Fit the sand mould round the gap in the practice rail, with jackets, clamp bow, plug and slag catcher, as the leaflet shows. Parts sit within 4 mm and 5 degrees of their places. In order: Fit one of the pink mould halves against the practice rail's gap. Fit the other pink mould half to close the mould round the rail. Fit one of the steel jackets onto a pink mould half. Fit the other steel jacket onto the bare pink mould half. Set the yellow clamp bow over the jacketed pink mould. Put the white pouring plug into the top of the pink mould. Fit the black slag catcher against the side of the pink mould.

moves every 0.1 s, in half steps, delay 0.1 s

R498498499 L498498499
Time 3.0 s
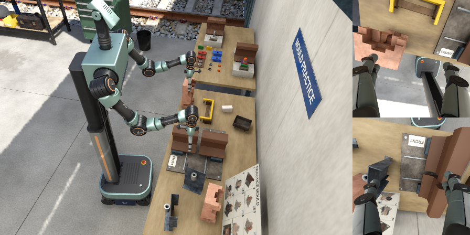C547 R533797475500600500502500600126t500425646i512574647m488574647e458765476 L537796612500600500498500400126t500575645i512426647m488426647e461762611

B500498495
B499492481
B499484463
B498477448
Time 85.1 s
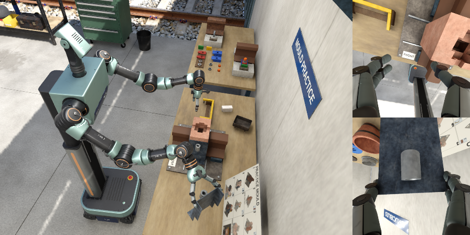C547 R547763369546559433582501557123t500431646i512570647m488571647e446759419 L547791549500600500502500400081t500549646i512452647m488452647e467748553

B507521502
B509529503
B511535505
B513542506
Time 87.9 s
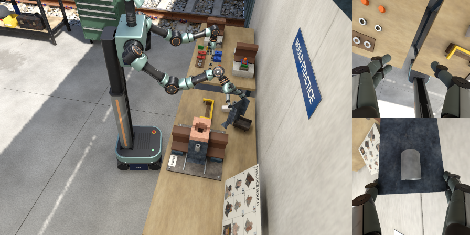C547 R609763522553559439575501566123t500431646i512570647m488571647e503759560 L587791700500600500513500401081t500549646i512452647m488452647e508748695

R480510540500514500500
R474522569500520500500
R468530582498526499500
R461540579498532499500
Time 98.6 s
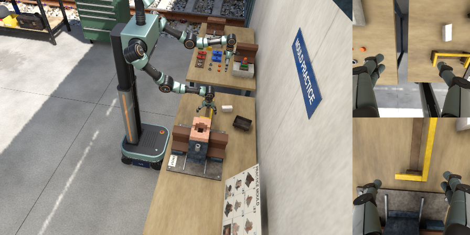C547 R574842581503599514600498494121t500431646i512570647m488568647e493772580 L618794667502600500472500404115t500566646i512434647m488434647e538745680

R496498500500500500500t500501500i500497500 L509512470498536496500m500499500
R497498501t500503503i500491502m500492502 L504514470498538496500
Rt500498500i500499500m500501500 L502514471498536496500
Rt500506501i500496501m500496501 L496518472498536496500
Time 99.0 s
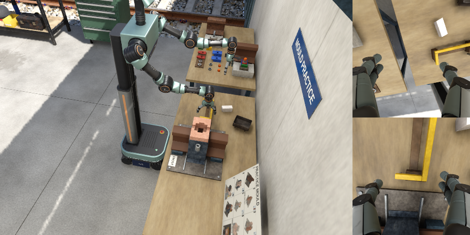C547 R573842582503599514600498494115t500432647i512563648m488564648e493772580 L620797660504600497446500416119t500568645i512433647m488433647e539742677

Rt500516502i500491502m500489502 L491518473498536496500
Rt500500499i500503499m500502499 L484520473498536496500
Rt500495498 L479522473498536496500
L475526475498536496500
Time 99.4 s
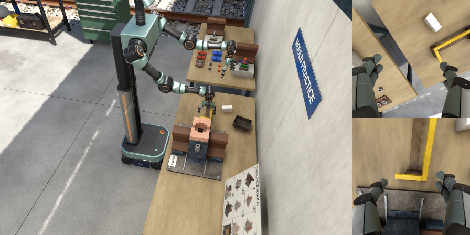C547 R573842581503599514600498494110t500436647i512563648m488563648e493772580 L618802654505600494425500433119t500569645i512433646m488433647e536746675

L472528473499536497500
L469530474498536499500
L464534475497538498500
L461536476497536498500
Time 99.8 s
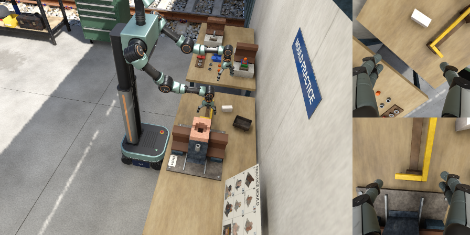C547 R573842581503599514600498494117t500432646i512567647m488566646e493772580 L612809648505599491410501457119t500569645i512433646m488433647e531754673

L459540475498536499500
L458542477498536499500
L454546476498536499500
L454546476498536499500
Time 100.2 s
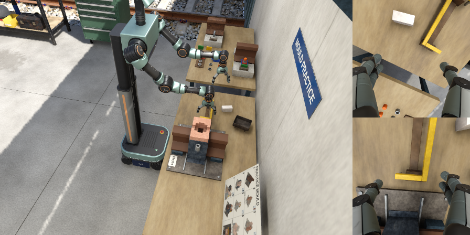C547 R573842581503599514600498494118t500432646i512567647m488566646e493772580 L603819643503599489401501483119t500569645i512433646m488433647e524762671

L452550475498536499500
L450554474497536501500
L450556474497536501500
L449558476498538499500
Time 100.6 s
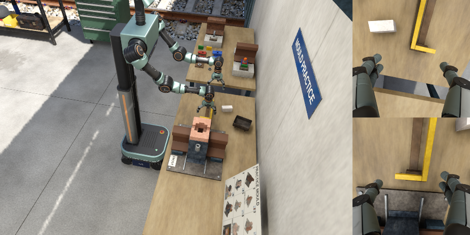C547 R573842581503599514600498494118t500432646i512567647m488566646e493772580 L593831637500599487401501510119t500569645i512433646m488433647e516768668

L449556476498536499500
L460544480498528499500
L471532487500520500500
L481518493500510500500
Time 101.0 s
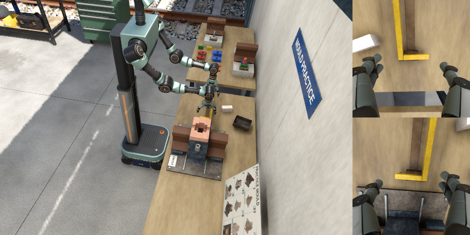C547 R573842581503599514600498494118t500432646i512567647m488566646e493772580 L585841633498599486405502531119t500569645i512433646m488433647e511771667

hold
hold
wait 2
L500496500
hold
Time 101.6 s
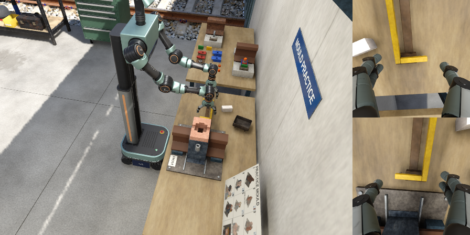C547 R573842581503599514600498494118t500432646i512567647m488566646e493772580 L584842632497599486406502533119t500569645i512433646m488433647e510772666

hold
hold
R497516501 L499518502500502500500
R497538501 L499538502
R499552502 L499552502
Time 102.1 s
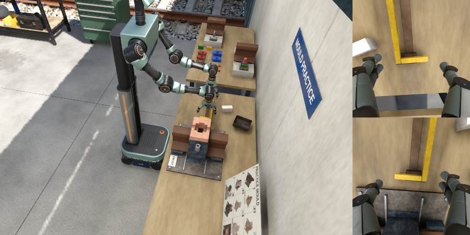C547 R573844582503599514600498494118t500432646i512567647m488566646e493772579 L584844632497599486406502534119t500569645i512433646m488433647e511771666

R500556500 L499556502
R498546499 L499546502
R498528499 L497530501
R497512501 L496514500
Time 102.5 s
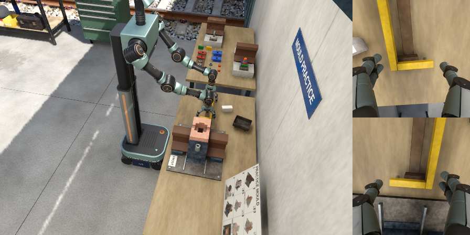C547 R574856582502599514600498494118t500432646i512567647m488566646e498768577 L584856633497599486406502534119t500569645i512433646m488433647e517767667

R494502501
hold
hold
hold
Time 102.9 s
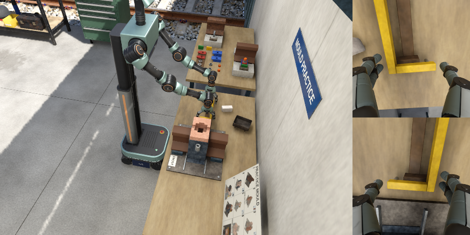C547 R573857582503599514600498494118t500432646i512567647m488566646e498768577 L584857632497599486406502534119t500569645i512433646m488433647e518767667

hold
hold
R497496501
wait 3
Rt500506500i500496500m500495500 Lt500494500i500505500m500504500
hold
Ri500496500m500495500 Li500505500m500504500
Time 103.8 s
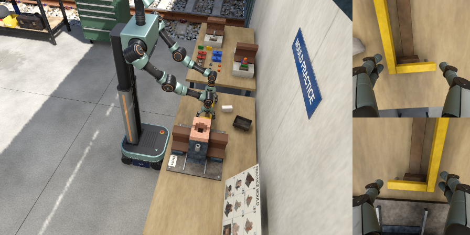C547 R574857582503599514600498494113t500435646i512565647m488564647e498768577 L584857632497599486406502534114t500566645i512435647m488435647e518767666

Rt500502500i500496500m500495500 Lt500498500i500505500m500504500
Rt500501500i500496500m500495500 Lt500498500i500505500m500504500
Rt500502500i500496500m500495500 Li500505500m500504500
Rt500503500i500496500m500495500 Lt500497500i500505500m500504500
Rt500503500i500496500m500495500 Lt500497500i500505500m500504500
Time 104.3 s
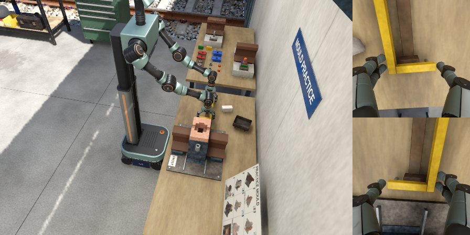C547 R574857582503599514600498494103t500439646i512559647m488557646e498768577 L584857632497599486406502534103t500561645i512442647m488440647e518767666

Rt500503500i500496500m500495500 Lt500497500i500501500m500504500
Rt500503500i500501500m500494500 Lt500497500m500504500
Rt500503500i500501500m500499500 Lt500497500m500504500
Rt500504500 Lt500501500m500504500
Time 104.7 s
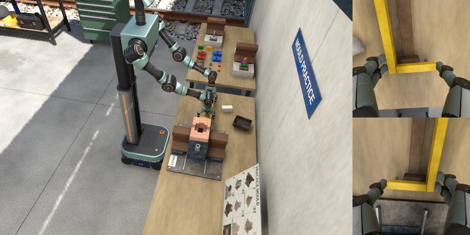C547 R574857582503599514600498494096t500443646i512557647m488553646e498768577 L584857632497599486406502534097t500558645i512443646m488445647e517767666

Rt500505501i500495501m500494501 Lm500505500
Rt500521500i500482501m500480500 Lt500499500i500502500m500501500
Rt500536496i500469499m500467497 Lt500483501i500513501m500512501
Rt500542493i500467498m500464496 Lt500467498i500526500m500523499
Rt500543492i500467497m500464495 Lt500456494i500534498m500533497
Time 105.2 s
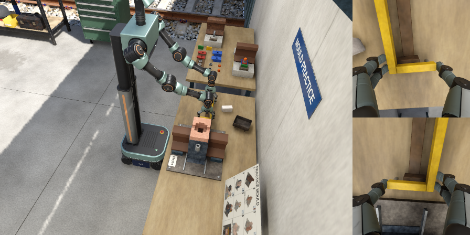C547 R574857582503599514600498493091t500445646i512555647m488552646e498768577 L584857632497599486406502534093t500556646i512445646m488448647e517767666

Lt500457493
R497486501i500467497 L497486501t500456492i500535497m500534496
R497466501 L499466502
R500438500 L500438500
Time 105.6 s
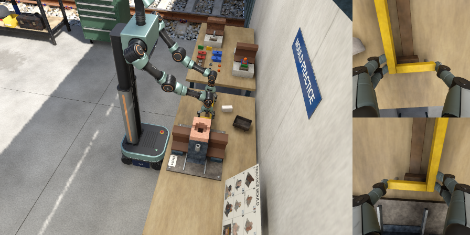C547 R573856582502599514600499493090t500446646i512555647m488552646e498768577 L584856632497599486406501534090t500554646i512446647m488449647e517767667

R500410500 L499412502
R506400499 L504400500
R518400497 L518400497
R530404493 L532404494
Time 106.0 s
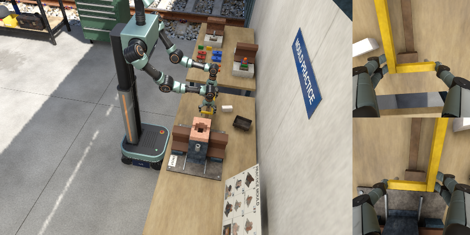C547 R575838581503599514600498493090t500446646i512555647m488552646e493772580 L585838632497599486406502533090t500554646i512446647m488449647e511771666

R535408493 L535406493
R535404493 L535402493
R529402495 L529402495
R525400494 L526400495
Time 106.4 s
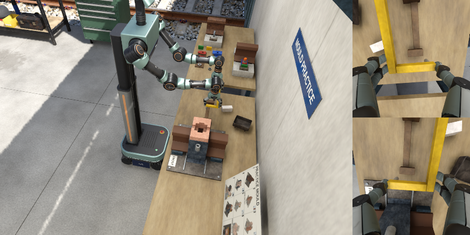C547 R584816580502599514600498493090t500446646i512555647m488552646e502764579 L594816631497599486406502533090t500554646i512446647m488449647e520764664

R525400494 L524400496
R524406496 L524406496500500500500
R524408496 L524410496
R519418495 L518420497
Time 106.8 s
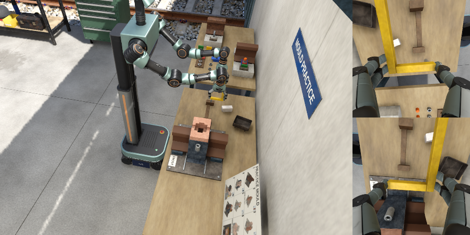C547 R590796579503599514600498493090t500446646i512555647m488552646e510755577 L600796629497599486406501533090t500554646i512446647m488449647e527754662

R511438497 L511438497
R503462499 L504462500
L499480502
hold
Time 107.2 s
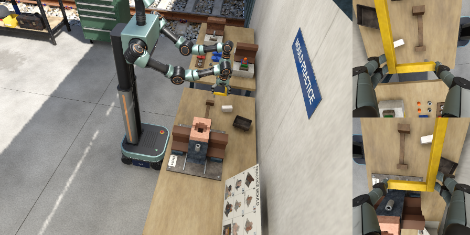C547 R592788578502599514600499493090t500446646i512555647m488552646e513750576 L603788629497599486406501533090t500554646i512446647m488449647e530749662

hold
R496494500
B500498500
B499491500
B497481500
